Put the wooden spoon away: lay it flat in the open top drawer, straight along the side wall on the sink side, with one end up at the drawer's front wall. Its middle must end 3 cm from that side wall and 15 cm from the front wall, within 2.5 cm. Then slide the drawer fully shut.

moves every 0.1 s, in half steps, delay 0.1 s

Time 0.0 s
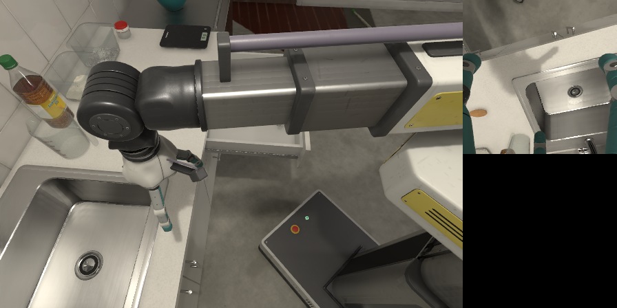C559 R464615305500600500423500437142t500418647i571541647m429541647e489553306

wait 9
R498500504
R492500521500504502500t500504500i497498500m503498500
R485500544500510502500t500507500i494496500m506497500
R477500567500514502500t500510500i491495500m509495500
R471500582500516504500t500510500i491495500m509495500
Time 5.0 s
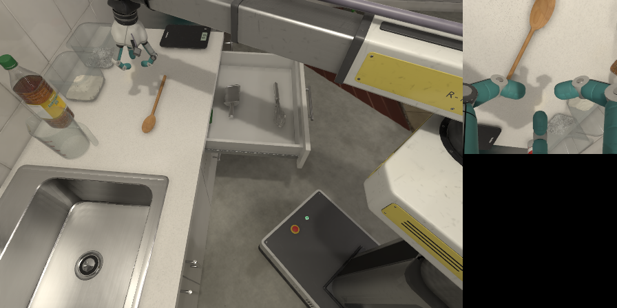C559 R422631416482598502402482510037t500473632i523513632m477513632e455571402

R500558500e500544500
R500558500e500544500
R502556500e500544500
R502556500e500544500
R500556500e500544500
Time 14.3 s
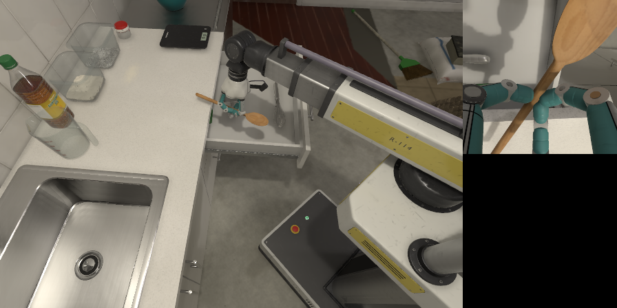C559 R502670399492599487453485413005t500483632i506505632m494505633e524609391

R582500481498464500500
R579498483498466502500
R569500484498470502500
R557500488498476500500
R541500491498482500500
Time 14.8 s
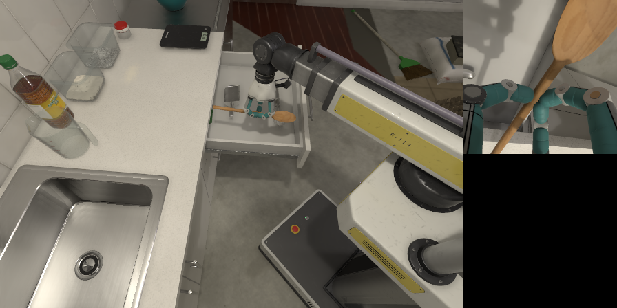C559 R523670395495598483482482403005t500483632i506505632m494505633e542610388

R528498495498488500500
R514498496500494500500
R504500500
hold
hold
hold
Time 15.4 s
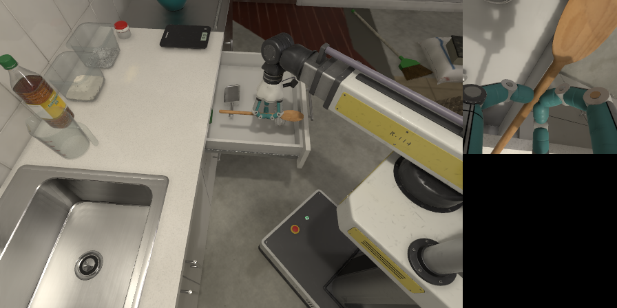C559 R528670394496598482490482402005t500483632i506505632m494505633e547609387

R500506500e500506500
R500518500e500518500
R500530500e500532500
R500542500e500538498
R500552500e500544498
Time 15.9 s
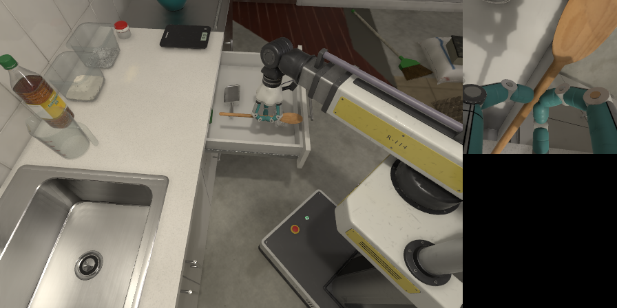C559 R528676394496598482490482402005t500483632i506505632m494505633e547615387

R500558500e500546496
R500558500e500544496
R500558500e500544498
R500556500e500544500
R500558500e500544500
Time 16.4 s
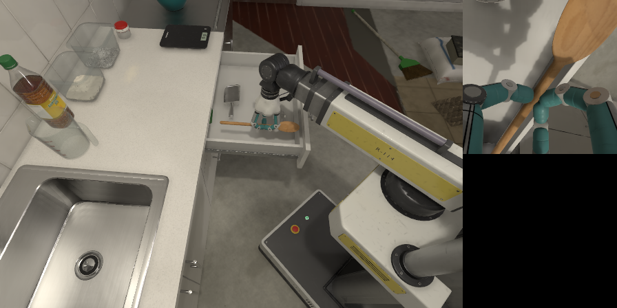C559 R528688394497598483490483402005t500483632i506505632m494505633e547628386

R500556500e500544500
R500558500e500544500
R500558500e500544500
R500556500e500544500
R500556500e500544500
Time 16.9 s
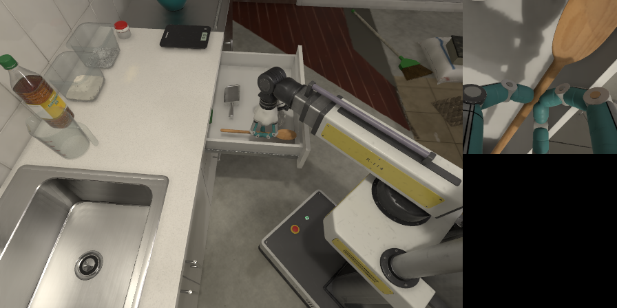C559 R528700394497598483490483402005t500483632i506505632m494505633e547638386

R500556500e500544500
R500552500e500544500
R500544500e500544504
R500532500e500532504
R500514500
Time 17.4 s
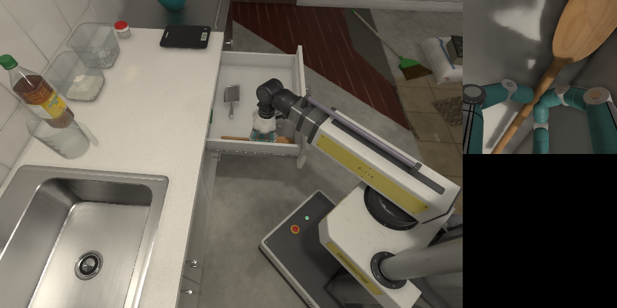C559 R528712394496598482490482402005t500483632i506505632m494505633e547652386

hold
hold
hold
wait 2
R500504500
R500506500
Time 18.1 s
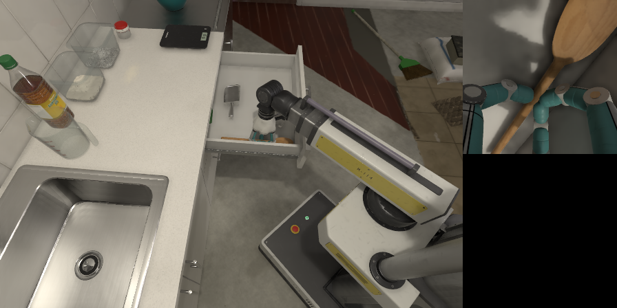C559 R528712394496598482490482402005t500483632i506505632m494505633e547652386

R500506500
R500506500
R500508500
R500510500
R500510500
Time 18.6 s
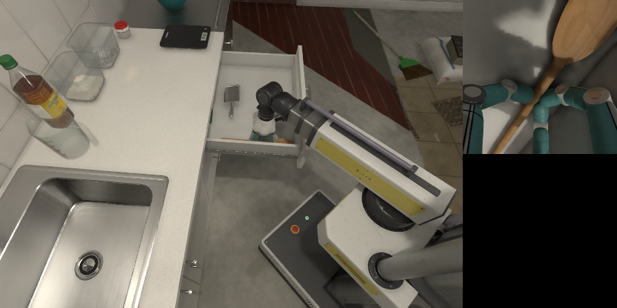C559 R528715394496598482490482402005t500484632i506505632m494505632e547654386

R500498500e500498500
hold
hold
hold
hold
hold
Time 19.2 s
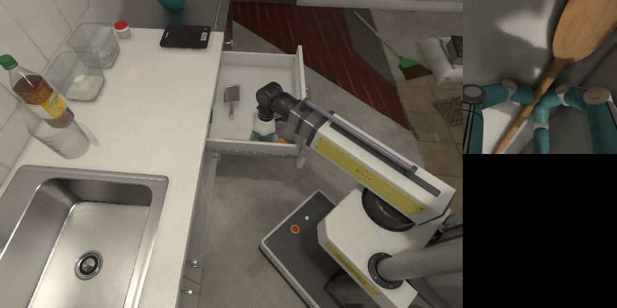C559 R528715394496598482490482402005t500484632i506505632m495505632e547654386

Rt500505498i496496496m504496496
Rt500501500i504501499m495501499
Rt500498500i510504500m489504500
Rt500498500m489504500
Ri509503501m490503501
Rt500499501i504502501m495502501
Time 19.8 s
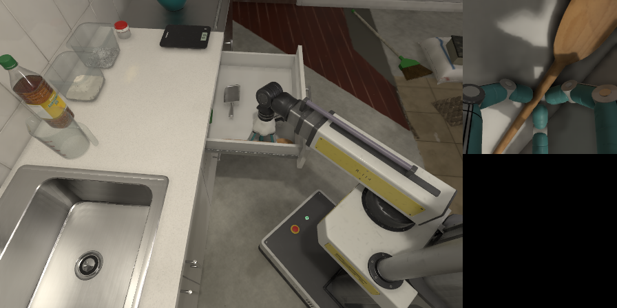C559 R528715394496598482490482402018t500482632i514508632m486508632e547654386

Ri501501501m499501501
Rm501500500
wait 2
R500496500
R500484500e500486500
R500468500e500470500
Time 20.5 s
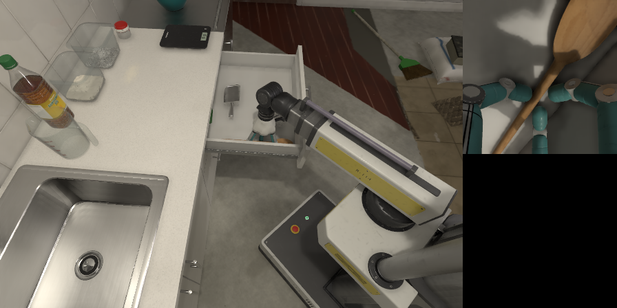C559 R528713394496598482490482402022t500481633i516510633m483509633e547653386

R500454500e500458502
R500444500e500454504
R500442500e500454504
R500442500e500456504
R500442500e500456502
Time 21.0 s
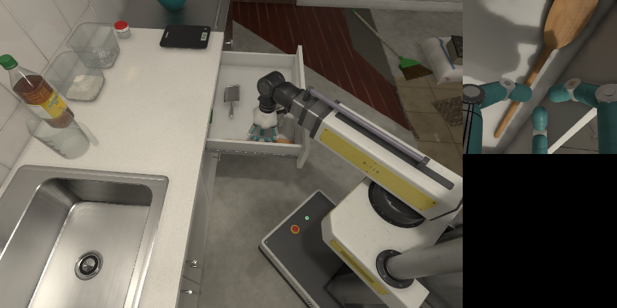C559 R528702394496598481490481402022t500481633i516510633m483509633e547643387

R500442500e500456502
R500446500e500456500
R500456500e500456496
R500474500e500472496
hold
